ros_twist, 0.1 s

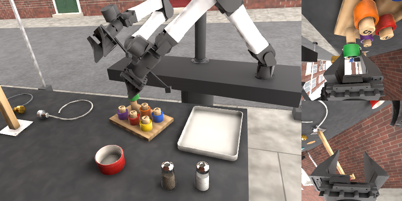R 314 -318 227, 96 -4 -28, 18 85 49, 75. L 345 -165 93, 22 -69 -69, 95 30 0, 44. Camera 1015 316 544, -74 -44 -51, -46 88 -10

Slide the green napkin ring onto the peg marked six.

right_twist: {linear: {x: 0.000, y: 0.000, z: 0.000}, angular: {x: 0.00, y: 0.00, z: 0.00}}
right_gripper: {position: 0.075}
left_twist: {linear: {x: 0.001, y: -0.002, z: -0.055}, angular: {x: -0.01, y: -0.02, z: -0.02}}
left_gripper: {position: 0.034}
